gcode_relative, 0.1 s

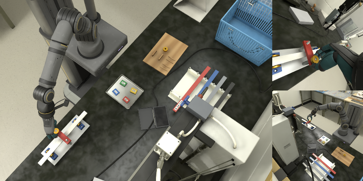R 276 -460 53, -2 2 -100, 54 -84 -3, 18, tips 8 26 104, 20 58 105, 6 55 105. Base. Camera 727 -457 1222, -23 29 -93, 79 61 0

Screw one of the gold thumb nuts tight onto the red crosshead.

G91 G1 X-0.1 Y-0.5 Z0.0 A0.2 B-0.2 C-10.5 S2.9
